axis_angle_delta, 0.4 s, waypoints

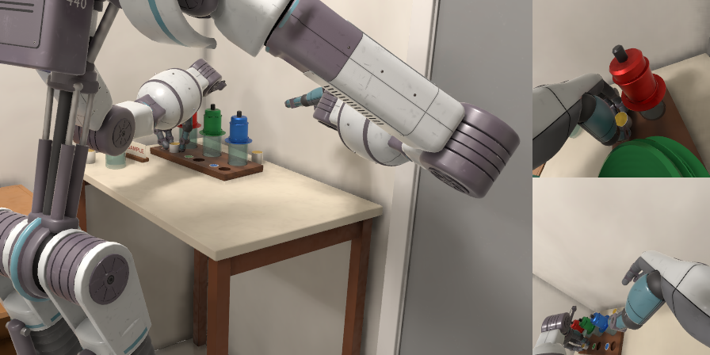R 674 -59 259, 33 91 -25, 94 -35 0, 50, tips 21 10 153, 21 106 155, 9 54 93. L 784 440 44, 2 2 -100, 1 -100 -2, 29, tips 21 -31 154, 35 -80 155, 9 -81 154. Base. Camera -803 -813 581, 82 48 -30, 51 -86 4

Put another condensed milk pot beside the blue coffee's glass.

right position: 0.0 0.0 0.0; rotation: -0.07 -1.00 -0.07 0.1; gripper: 5.0; thumb: 0.0 0.0 0.0; index: 0.0 0.0 0.0; middle: 0.0 0.0 0.0
left position: -0.4 0.3 1.6; gripper: 5.3; thumb: 0.0 1.3 0.0; index: -0.1 -1.5 0.0; middle: 0.0 -1.4 0.1
base: 0.0 0.0 0.0
